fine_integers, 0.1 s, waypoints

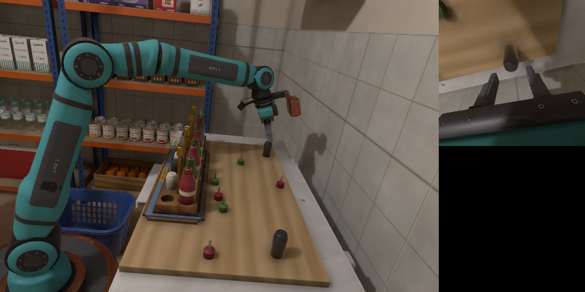R 794 348 106, 32 0 -95, 0 100 0, 50. Camera 603 -657 472, 0 92 -39, 99 4 9
79378,34793,10604,-15,28129,-14,5042

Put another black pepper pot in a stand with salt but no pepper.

79373,34903,8932,59,28168,29,5042
